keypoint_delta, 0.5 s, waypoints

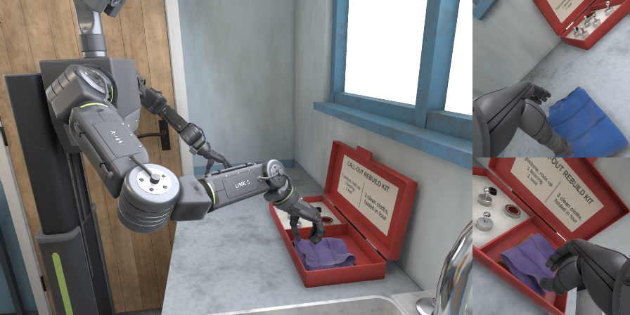R 155 429 708, 0 100 0, 100 0 10, 20, tips 13 23 105, 18 55 105, 4 56 105, -11 56 102, -23 58 92. L -93 432 1199, 0 100 0, -99 0 -10, 81, tips 12 11 103, 18 -89 104, 3 -89 105, -11 -90 102, -23 -87 86. Base. Camera 514, -1 28 96, 100 5 0

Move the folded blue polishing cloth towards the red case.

R499498499497501501506500502t500500500i500500500m500500501r500500500l500500500 L500505498502500502502498500t500496501i500501500m500501500r500500500l500501501 B501500500
